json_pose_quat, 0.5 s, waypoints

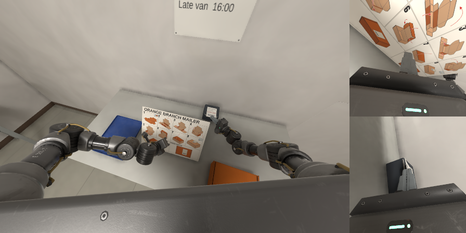R 621 -327 890, 90 40 -15, 20 -8 98, 0. L 418 34 959, 57 -34 -75, 15 -85 50, 0. Base. Head -4 54. Camera 124 -6 1617, 59 -4 -81, -7 -100 0
{"right": {"position": [0.621, -0.327, 0.890], "rotation": [0.313, 0.462, 0.602, 0.570], "gripper": 0.000}, "left": {"position": [0.418, 0.034, 0.959], "rotation": [0.228, 0.923, 0.147, 0.271], "gripper": 0.000}, "base": [0.000, 0.000, 0.000], "head": [-0.068, 0.941]}

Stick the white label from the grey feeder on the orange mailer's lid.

{"right": {"position": [0.620, -0.326, 0.978], "rotation": [0.262, 0.501, 0.609, 0.557]}, "left": {"position": [0.418, 0.035, 0.959]}}
